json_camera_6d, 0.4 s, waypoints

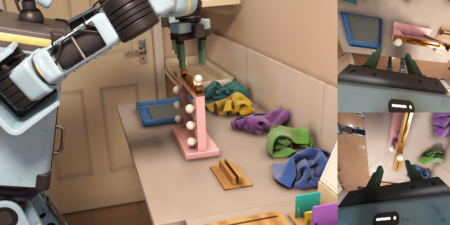R 69 -145 1222, 7 94 33, 82 -24 51, 61. L 27 -221 1447, 7 94 33, 11 32 -94, 64. Base. Camera 586, -6 -94 -33
{"right": {"position": [0.069, -0.145, 1.222], "rotation": [-0.564, -0.237, 0.791, 0.822, -0.243, 0.515], "gripper": 0.061}, "left": {"position": [0.027, -0.221, 1.447], "rotation": [0.991, -0.104, 0.083, 0.112, 0.323, -0.940], "gripper": 0.064}, "base": [0.000, 0.000, 0.000]}

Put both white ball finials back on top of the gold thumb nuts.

{"right": {"position": [-0.004, -0.131, 1.158], "rotation": [-0.564, -0.237, 0.791, 0.823, -0.240, 0.515], "gripper": 0.080}, "left": {"position": [-0.065, -0.241, 1.479], "rotation": [0.991, -0.100, 0.085, 0.113, 0.324, -0.939], "gripper": 0.080}, "base": [0.000, 0.000, 0.000]}
